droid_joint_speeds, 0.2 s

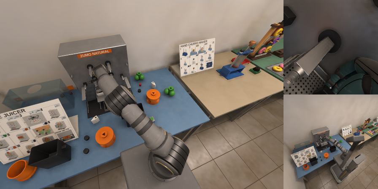R joints -35 54 -29 62 12 35 16, 656 175 201, -2 -5 -100, 100 -1 -2, 7, tips 13 29 104, 18 49 105, 3 49 105. Torso joints 576. Base. Camera 12 132 783, 60 -23 -77, -36 -93 0

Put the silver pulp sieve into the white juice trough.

[-0.01, 0.04, 0.00, -0.03, 0.00, 0.00, 0.02, 1.00, -0.006, -0.001, 0.002, 0.000, 0.007, 0.005, 0.000, 0.000, 0.000, 0.000, 0.000, 0.000, 0.00]
